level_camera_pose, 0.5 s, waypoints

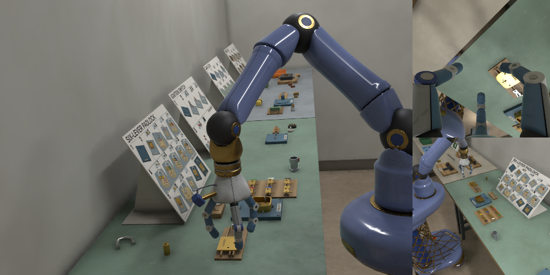R 11 528 1061, 1 100 1, -14 0 99, 77, tips 0 -46 146, 40 24 146, -41 23 146. Base. Camera 617, -3 27 96, 99 10 0
R503632515501600501486500599077t500500500i500500500m500500500 B500500500

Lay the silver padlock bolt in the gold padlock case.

R505632537501600500453500588042t500521500i483490500m517491500
